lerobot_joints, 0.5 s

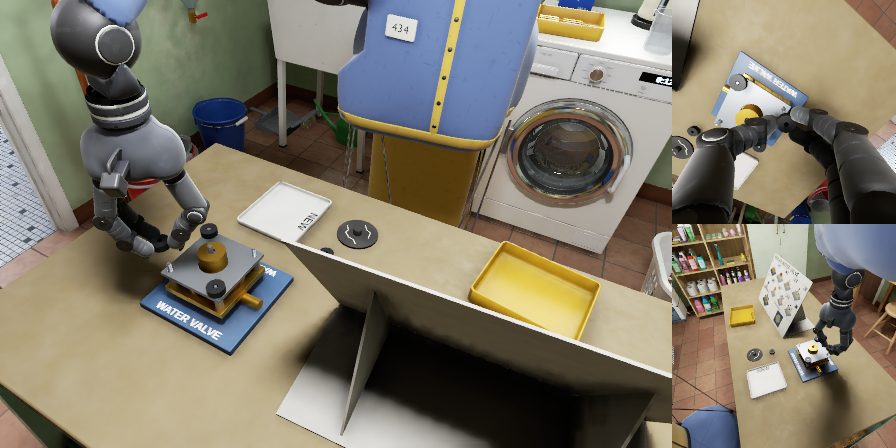R joints 128 33 -127 106 -68 26 -135, 757 -207 132, -1 0 -100, 38 -93 0, 14, tips 0 -19 176, 15 18 177, -15 18 177. Torso joints 582. Camera 1090 161 552, -71 -25 -66, -36 93 3
{"j1.pos": 128.1, "j2.pos": 32.6, "j3.pos": -126.9, "j4.pos": 105.7, "j5.pos": -68.1, "j6.pos": 26.4, "j7.pos": -134.6, "grip.pos": 9, "thumb_x.pos": 0.0, "thumb_y.pos": -19.2, "thumb_z.pos": 175.6, "index_x.pos": 15.2, "index_y.pos": 17.7, "index_z.pos": 177.5, "middle_x.pos": -15.2, "middle_y.pos": 17.5, "middle_z.pos": 177.2, "t1.pos": 581.7}

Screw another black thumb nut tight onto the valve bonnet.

{"j1.pos": 127.1, "j2.pos": 32.4, "j3.pos": -126.9, "j4.pos": 105.9, "j5.pos": -67.0, "j6.pos": 25.1, "j7.pos": -136.3, "grip.pos": 0, "thumb_x.pos": 0.0, "thumb_y.pos": -10.3, "thumb_z.pos": 172.3, "index_x.pos": 15.2, "index_y.pos": 10.6, "index_z.pos": 175.2, "middle_x.pos": -15.2, "middle_y.pos": 9.9, "middle_z.pos": 174.4, "t1.pos": 581.9}
